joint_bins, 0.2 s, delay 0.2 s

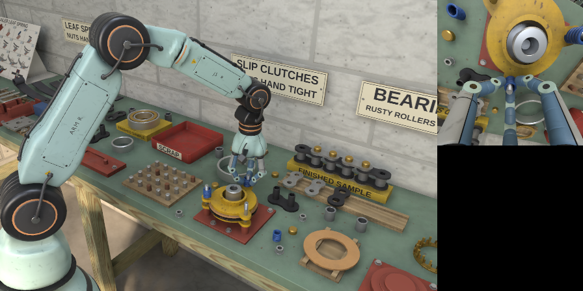R joints 27 21 94 6 55 -110, 444 -224 92, 0 0 -100, 17 99 0, 18, tips 0 -17 147, 16 9 147, -14 8 147. Torso joints 160. Base. Camera -337 -685 707, 71 51 -49, 59 -81 0

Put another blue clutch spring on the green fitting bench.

128 127 127 128 130 128 3 128 128 128 128 128 128 128 128 128 128 128 128 128
